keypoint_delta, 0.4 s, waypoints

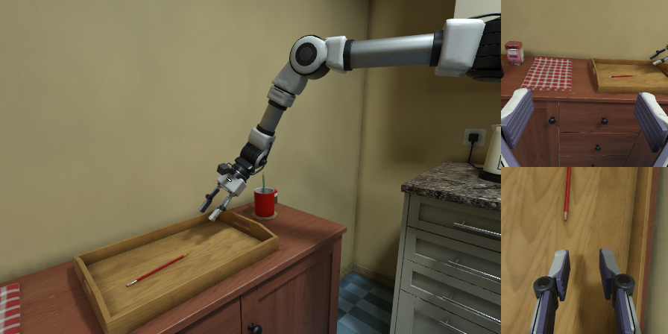R -131 297 739, -63 71 -31, -74 -44 50, 30. L -75 91 3, -60 7 80, 80 -5 60, 96. Camera 412, -1 22 98, 100 2 0

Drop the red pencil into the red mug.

R437538427484476479502507511 L500500500500500500500500500
